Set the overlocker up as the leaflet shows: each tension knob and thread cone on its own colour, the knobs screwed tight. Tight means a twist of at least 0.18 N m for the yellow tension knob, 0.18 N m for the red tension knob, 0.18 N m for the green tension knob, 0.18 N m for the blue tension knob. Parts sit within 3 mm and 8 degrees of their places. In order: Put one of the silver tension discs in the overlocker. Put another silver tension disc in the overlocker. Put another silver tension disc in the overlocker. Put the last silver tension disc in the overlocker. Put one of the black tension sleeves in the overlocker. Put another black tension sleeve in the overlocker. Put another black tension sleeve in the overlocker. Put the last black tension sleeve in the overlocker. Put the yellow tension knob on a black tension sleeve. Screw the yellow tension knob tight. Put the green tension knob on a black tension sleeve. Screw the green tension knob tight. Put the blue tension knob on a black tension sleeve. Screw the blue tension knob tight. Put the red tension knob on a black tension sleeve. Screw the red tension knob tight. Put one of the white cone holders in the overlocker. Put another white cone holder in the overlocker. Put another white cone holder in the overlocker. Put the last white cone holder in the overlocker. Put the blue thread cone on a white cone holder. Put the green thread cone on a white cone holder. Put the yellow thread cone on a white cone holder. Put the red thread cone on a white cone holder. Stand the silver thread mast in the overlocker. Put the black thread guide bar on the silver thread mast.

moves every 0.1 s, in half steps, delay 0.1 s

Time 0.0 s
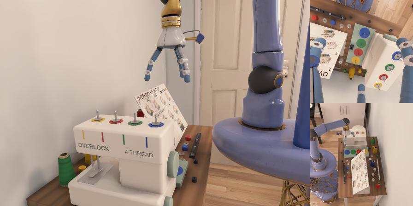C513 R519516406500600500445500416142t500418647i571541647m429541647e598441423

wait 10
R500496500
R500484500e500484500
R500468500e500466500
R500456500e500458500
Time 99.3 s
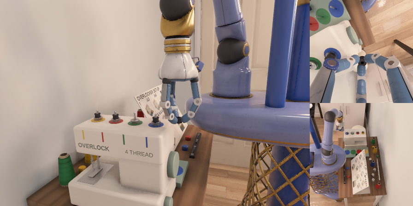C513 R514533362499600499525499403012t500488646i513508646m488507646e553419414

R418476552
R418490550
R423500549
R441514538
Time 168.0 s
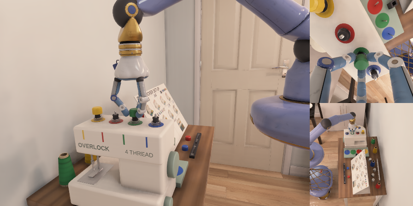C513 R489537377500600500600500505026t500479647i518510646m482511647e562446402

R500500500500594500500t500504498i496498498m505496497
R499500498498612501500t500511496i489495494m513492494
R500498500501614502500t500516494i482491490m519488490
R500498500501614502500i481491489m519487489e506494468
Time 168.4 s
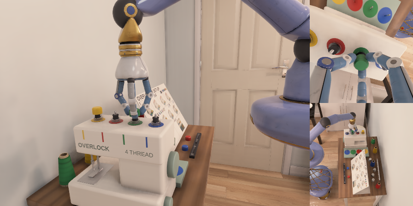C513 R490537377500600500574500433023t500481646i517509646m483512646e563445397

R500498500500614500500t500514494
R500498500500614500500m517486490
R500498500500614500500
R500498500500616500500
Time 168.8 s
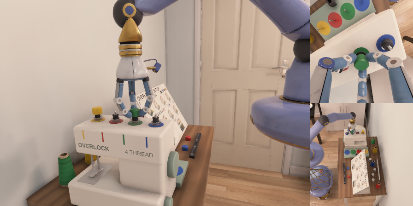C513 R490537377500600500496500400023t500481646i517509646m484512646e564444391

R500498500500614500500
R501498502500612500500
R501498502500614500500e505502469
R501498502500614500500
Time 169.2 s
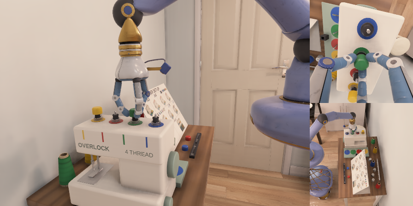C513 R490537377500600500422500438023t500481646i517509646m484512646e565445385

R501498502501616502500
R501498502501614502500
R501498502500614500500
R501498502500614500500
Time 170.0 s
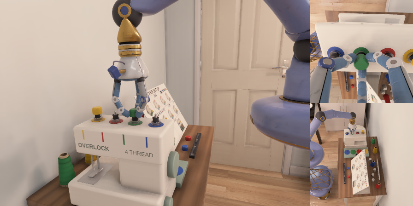C513 R489537377501600500452501588023t500481646i517509646m484512646e566448375

R503498501503614501500
R502498499502614499500
R500498500500616500500
R503498501500616500500
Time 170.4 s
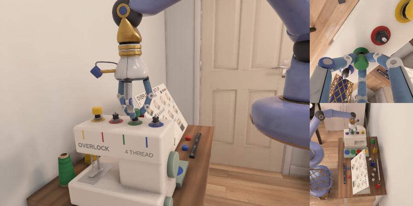C513 R489537377500600500537500593023t500481646i517509646m484512646e567450369

R502498499500606500500
R502498499500566500500
R502498499
hold
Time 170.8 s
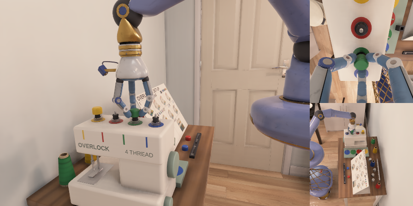C513 R489537377500600499578500563023t500481646i517509646m484511646e567452367

hold
R502498499502496499500t500508497i491495496m509493496
R502498499502492499500t500501500i499500500m501500500
R502498499500488500500t500499500i501500500m499500500
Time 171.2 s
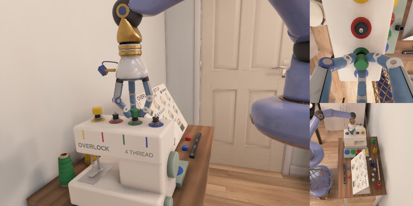C513 R489537377500600500576500565024t500480647i518510647m483512647e567452367

R502498499500480500500t500498500i501501500m499501500
R500500500500446500500t500498499i501501499m498501499
R500500500500410500500t500498499i502501499e498490513
R501498502500396500500t500497500i503501499m497502500
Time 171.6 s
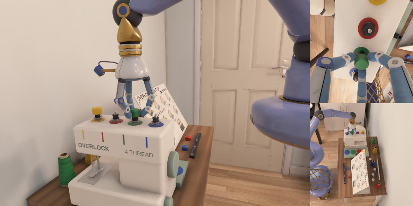C513 R489537377500600500544500590029t500477646i520511646m481513646e567451369

R501498502500394500500i502501500
R500500500500390500500i502501500m498500500
R500500500500392500500t500499500m498500500
R500498500499392498500t500499500m498499500
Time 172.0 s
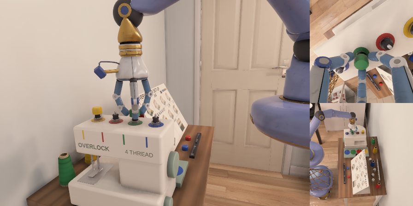C513 R489537377500600501464499593034t500475646i522512646m479514646e567447374

R500498500499392498500e496494520
R500498500500392500500
R501500502500394500500
R501500502499394498500
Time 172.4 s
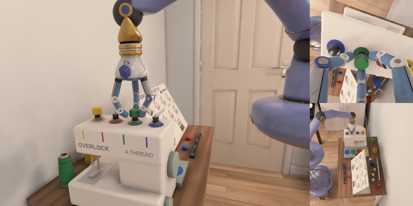C513 R490537377500600501407499538035t500474646i522512646m478513646e566446379

R500500500499392498500
R500498500500392500500
R500498500500392500500
R500500500499392498500
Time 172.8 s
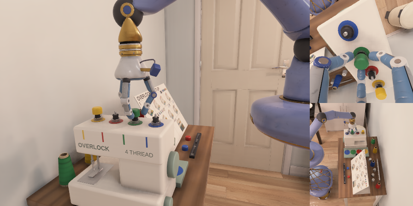C513 R489537377500600500409500458035t500474646i522512646m478513646e565444384

R500500500499392498500e496500518
R501500502500392500500
R502498499500392500500
R500498500500392500500
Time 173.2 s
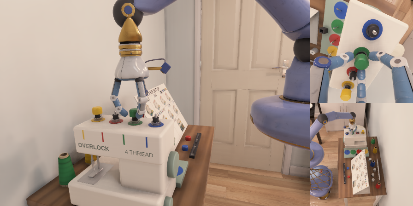C513 R490537377500600500470500405035t500474646i522512646m478513646e565444389

R500500500500392500500
R500500500499394498500
R500498500499400498500
R500500500500438500500
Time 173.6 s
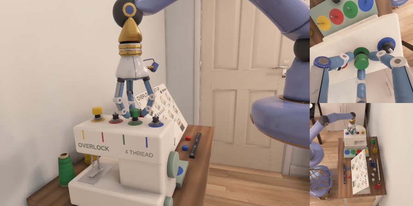C513 R489537377500600500547500412035t500474646i522512646m478513646e563445395

R500500500500480500500
R501500502500496500500
R501500502
hold
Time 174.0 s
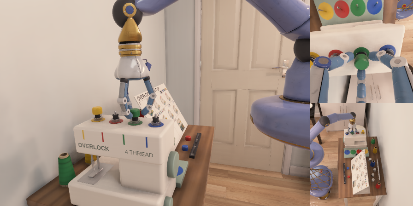C513 R489537377500600500556500417035t500474646i522513646m478513646e563445396

R500498500500502500500t500502500i498499500m502499500
R500500500500506500500t500504500i496498500m504498500
R500500500500508500500t500504500m504498500
R500500500500508500500t500504500i496498500m504498500
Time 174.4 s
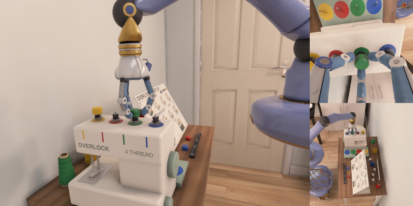C513 R489537377500600500553500415029t500478646i520511646m480511647e563445395

R500500500500510500500t500504500i496498500m504497500
R502500499500512500500t500504500i499500500m500499500
R502498499500520500500t500504498i494497497m507496497
R500500500500554500500t500510495i487493493m514492492
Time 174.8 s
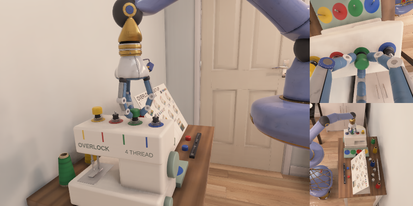C513 R489537377500600500544500410026t500480647i518510646m481511647e564444395

R500500500500592500500t500514492i481490489m520489488
R502498499501610502500t500514493i482490490m518489489e506498468
R502498499501614502500m517490490
R502498499500612500500t500513494
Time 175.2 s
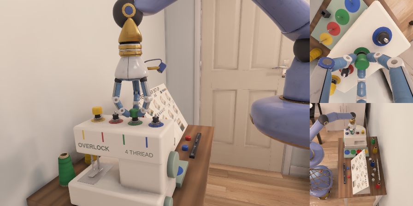C513 R489537377500600500468500405023t500481646i517509646m483510646e565444389

R500498500500612500500
R500496500500614500500
R500496500500614500500
R500498500501612502500
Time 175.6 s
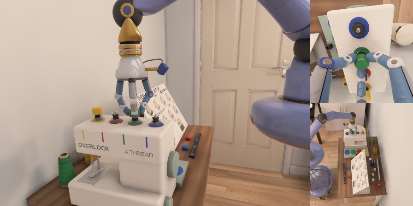C513 R490537377501600500407500462023t500481646i518509646m483510646e565445384

R500498500501614502500
R500496500500614500500e505506469
R500496500500614500500
R500496500501612502500
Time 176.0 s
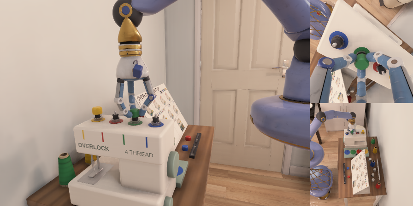C513 R490537377500600500411500546023t500481646i518509646m483510646e566446378

R500496500501608502500
R500496500500584500500
R498496501500556500500i481492491m517490491
R498496501500544500500
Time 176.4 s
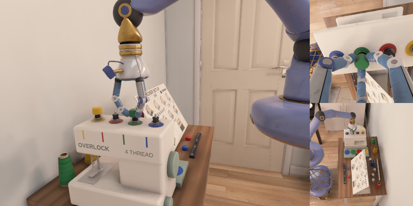C513 R490537377500600500456500590023t500481646i518509646m483510646e566447374

R500496500501542502500
R501498502503542501500
R499498503502542499500
R499496503500542500500
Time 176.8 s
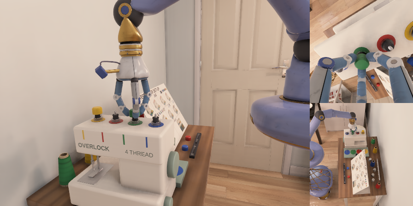C513 R490537377500600500487500599023t500481646i518509646m484511646e567448372

R499496503500542500500
R499498503500542500500i480493490m515488491
R501498502500542500500
R501498502500542500500
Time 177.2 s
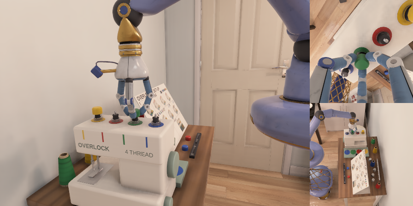C513 R489537377500600500519500598023t500481646i518506646m484512646e567449371

R501498502500540500500i480497490m514485490e502508487
R501496502500542500500
R503496501500542500500i479501491m513483490
R503496501500542500500
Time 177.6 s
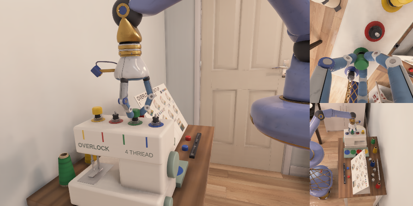C513 R489537377500600500548500588022t500481646i518505645m485513646e567451368

R503496501500540500500i479502491m512481490
R503496501500530500500
R502496499500520500500i478503491m512480490
R502496499502516499500
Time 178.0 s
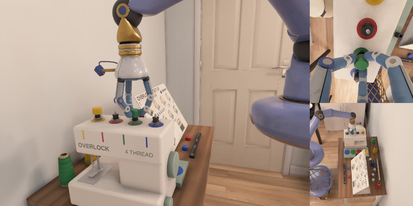C513 R489537377500600499566500575022t500481646i518505645m485513646e567451367

R502496499502516499500t501513494i477504491m511479490
R502498499500516500500
R503496501500514500500i477505490m511477489
R503496501500514500500
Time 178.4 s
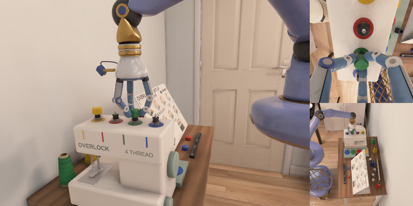C513 R489537377500600500573500568022t500481646i518505645m485513646e567452367

R502500499500498500500
hold
R502498499
hold
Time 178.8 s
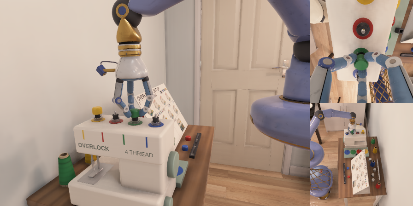C513 R489537377500600500573500568022t500481646i517506645m484512646e567452367

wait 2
Re499488517
Re499478534
Re498478539
R502500499e497480541
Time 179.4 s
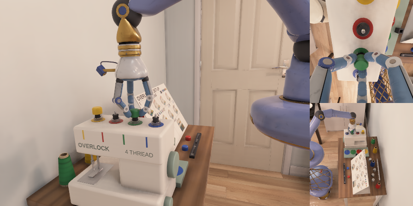C513 R489537377500600500573500568022t500481646i517506645m484512646e566450370

Re497482541
Re497486541
R502498499
Re500496513
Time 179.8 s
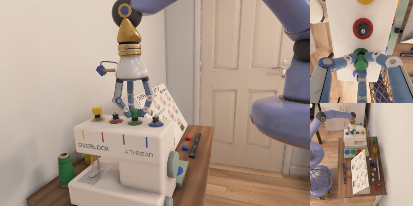C513 R489537377500600500573500568022t500481646i517506645m484512646e566446380

hold
hold
Rt501511495i483502493m511483491
R502496499t500504498i494500498m504494497
Rt500499500i500501500m499500500
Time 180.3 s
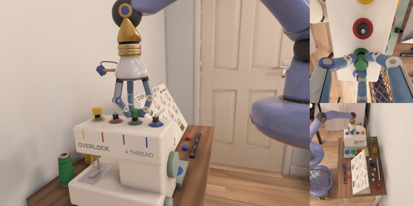C513 R489537377500600500573500568022t500481646i517505645m484512646e565446381

R502494499t500499500i501501500m499500500
R502488499t500498500i501502500m498500500
R501482502t500498500m498501500
R501466504500496500500t500496500i502502500m497502500
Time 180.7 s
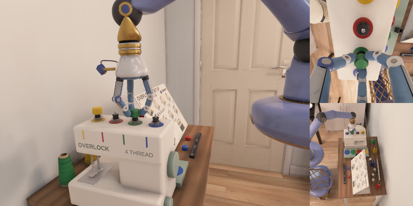C513 R489535377500600500573500568027t500479646i520507646m482513647e566445381

R508450510500492500500t500497500i502502499
R523456532500484500500i503504500m497500500
R538476557500476500500t500498500i502504501
R544508570500472500500i501504501m498499500
